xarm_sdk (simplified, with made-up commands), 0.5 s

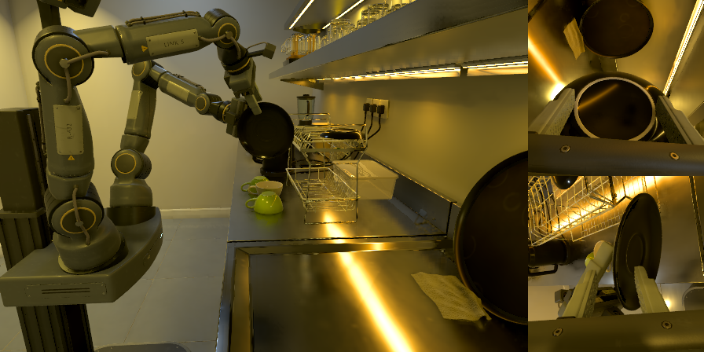R 495 -39 400, 36 56 -75, -9 -78 -62, 40. L 517 -2 329, 76 -59 -27, 21 -17 96, 90. Camera 463 -937 446, 5 96 -27, 100 -6 -1
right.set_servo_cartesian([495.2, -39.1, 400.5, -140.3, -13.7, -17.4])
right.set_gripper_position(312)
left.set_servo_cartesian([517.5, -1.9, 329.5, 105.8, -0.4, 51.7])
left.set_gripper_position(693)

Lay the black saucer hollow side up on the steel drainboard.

right.set_servo_cartesian([496.0, -36.7, 398.3, -140.3, -13.7, -17.4])
right.set_gripper_position(3)
left.set_servo_cartesian([517.3, -2.6, 330.2, 105.6, -0.5, 51.6])
left.set_gripper_position(619)
